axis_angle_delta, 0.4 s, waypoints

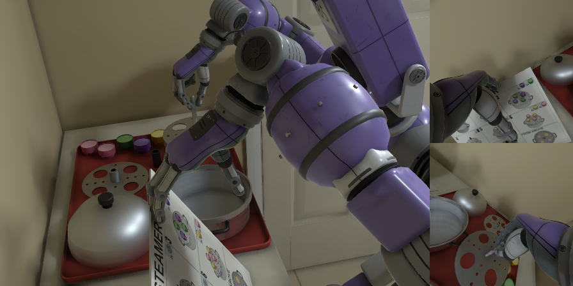R 429 -343 184, 0 -1 -100, 100 1 0, 4, tips 15 37 124, 24 57 125, 6 56 125, -10 41 58. L 520 143 275, 0 0 -100, -100 0 0, 96, tips 15 12 123, 21 -106 124, 4 -106 125, -13 -107 122. Base. Camera 610 693 693, -18 -84 -51, -97 25 -7

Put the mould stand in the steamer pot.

right position: 1.1 6.9 4.2; rotation: 0.73 -0.21 0.65 0.4; gripper: 0.0; thumb: 0.1 0.8 -0.2; index: -0.1 -0.4 -0.1; middle: 0.0 -0.3 -0.2; ring: 0.0 0.0 0.0
left position: 0.0 0.0 0.0; rotation: -0.75 -0.66 -0.09 0.1; index: 0.0 -0.1 -0.1
base: 0.0 0.0 0.0
